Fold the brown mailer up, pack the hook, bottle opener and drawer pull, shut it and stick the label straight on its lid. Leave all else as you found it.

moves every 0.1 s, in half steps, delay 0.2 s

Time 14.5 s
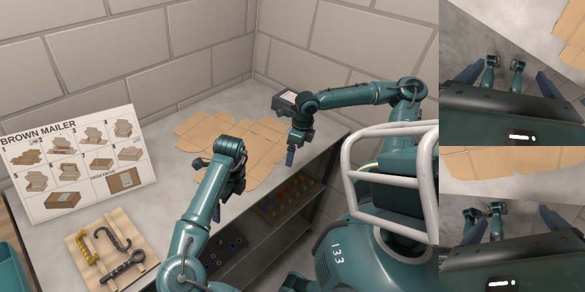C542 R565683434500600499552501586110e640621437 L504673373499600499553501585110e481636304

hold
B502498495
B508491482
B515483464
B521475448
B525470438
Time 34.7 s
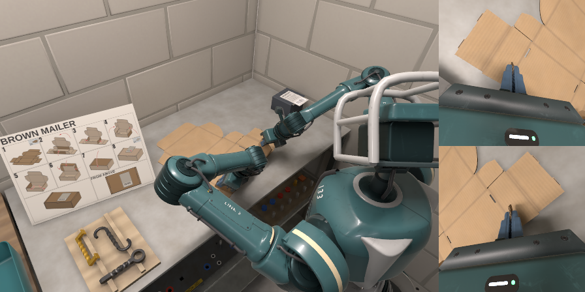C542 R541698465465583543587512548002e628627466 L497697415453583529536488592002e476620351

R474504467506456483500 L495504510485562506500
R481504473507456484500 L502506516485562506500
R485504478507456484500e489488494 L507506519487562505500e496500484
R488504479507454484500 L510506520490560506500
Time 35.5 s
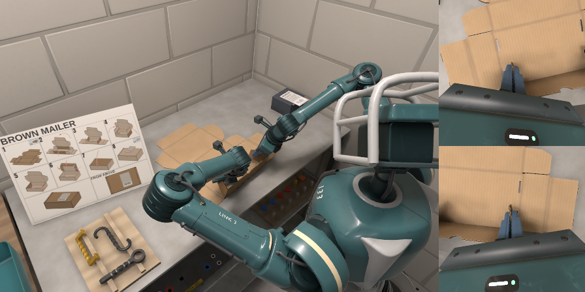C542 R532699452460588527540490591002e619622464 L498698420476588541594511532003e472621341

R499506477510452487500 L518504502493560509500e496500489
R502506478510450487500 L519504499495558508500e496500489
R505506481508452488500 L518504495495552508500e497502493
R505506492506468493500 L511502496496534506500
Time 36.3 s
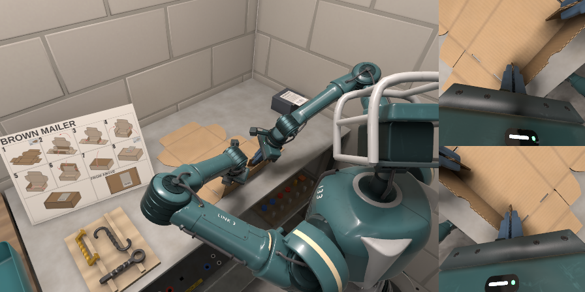C542 R531700443459590513486479597002e618622464 L505700421493590542593521470003e471621339

R507500519498528507500 L485498499507474495500
R509498529497552514522e506496500 L473496498514448492522
R513496534494566517500e506496498 L468494495517436489500
R513494534492568518500 L469494493516432487500
R513492527489568517500 L472492494514432486500
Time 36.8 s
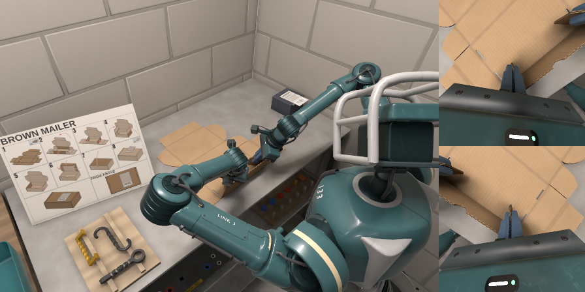C542 R532700445457588519505481598002e618622464 L503699421486588545597520489004e471621339

R515492527487568516500 L473492491513432484500
R519486522487568516500 L473486487513434484500
R524478518487566516500 L478478481513434484500e503490497
R530460512487566516500 L485460473511434485500
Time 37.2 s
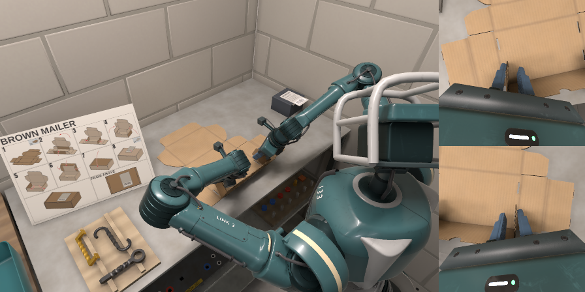C542 R535698452460585534553491584024e619623464 L497698419473585545592509539025e470623338

R532448511485562512520 L485448472509438484520
R514458531476534499500 L467458493496464478500
R490476557466504485500 L444474522479494469500
R473492579458482475500 L427492544469518465500
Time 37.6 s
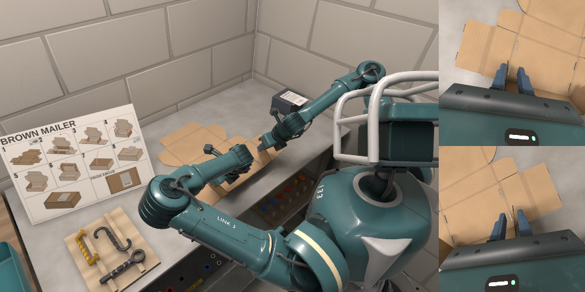C542 R540691455470585542586506550025e621620463 L493690414463585537564495577026e471619336

R466500584458472474500 L421500550468528463500
R465506580461472477500 L423506551472528466500
R468510577466474479500 L429508549474526472500
R465520576475480484500 L431518548479520480500
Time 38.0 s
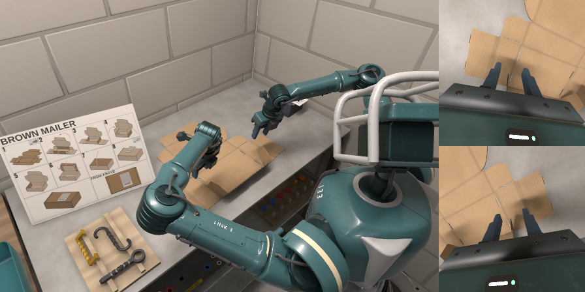C542 R536687469482597516584507554044e621625465 L479687420487597520567494574045e469625337

R460536580487488490500 L427534554488512492500
R464540568 L437540548
R481524540 L466524528
L488504509501500504500
